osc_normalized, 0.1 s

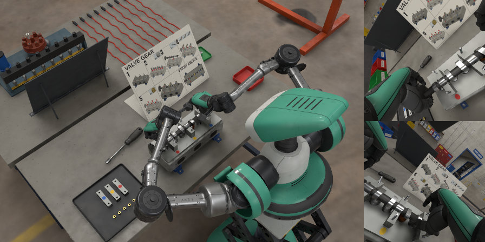R 463 35 182, 20 0 -98, 98 6 20, 22, tips 15 21 124, 16 72 125, 6 44 74, -10 40 66, -21 39 60. L 452 240 175, -22 13 -97, -98 -5 22, 22, tips 15 -21 124, 15 -73 126, 6 -43 74, -10 -40 66, -22 -39 60. Base. Camera -257 697 1404, 47 -38 -80, -65 -76 -2

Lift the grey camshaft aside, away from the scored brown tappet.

[0.002, 0.009, -0.016, 0.000, 0.000, 0.000, 0.54, 0.000, 0.000, 0.000, 0.000, 0.000, 0.000, 0.000, 0.000, 0.000, 0.000, 0.000, 0.000, 0.000, 0.000, 0.000, 0.000, 0.000, 0.000, 0.000, 0.000, 0.000, 0.54, 0.000, 0.000, 0.000, 0.000, 0.000, 0.000, 0.000, 0.000, 0.000, 0.000, 0.000, 0.000, 0.000, 0.000, 0.000, 0.000, 0.000, 0.000]
